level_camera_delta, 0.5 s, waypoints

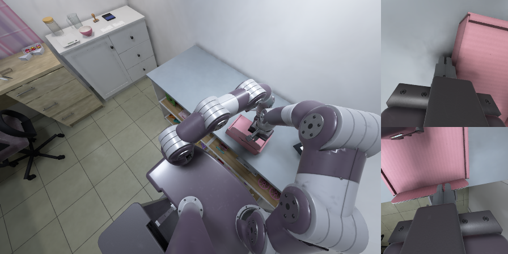R 351 655 258, 14 99 -2, 72 -12 -68, 5. L 448 746 378, 25 95 -17, -67 4 -74, 4. Base. Camera 790, 0 89 45, 100 0 0

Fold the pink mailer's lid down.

R505534504495500509503 L499501499500500500504 B500500500
